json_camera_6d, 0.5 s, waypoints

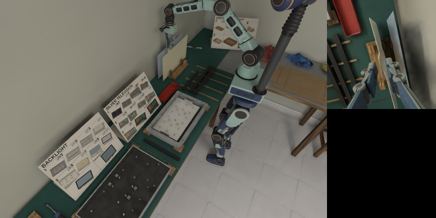R 45 -497 1644, 0 65 76, -85 -40 35, 20. Base. Camera 1226, 0 -65 -76
{"arm": {"position": [0.045, -0.497, 1.644], "rotation": [-0.529, 0.644, -0.552, -0.848, -0.399, 0.347], "gripper": 0.020}, "base": [0.000, 0.000, 0.000]}

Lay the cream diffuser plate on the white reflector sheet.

{"arm": {"position": [0.046, -0.489, 1.653], "rotation": [-0.530, 0.644, -0.552, -0.848, -0.402, 0.345], "gripper": 0.020}, "base": [0.000, 0.000, 0.000]}
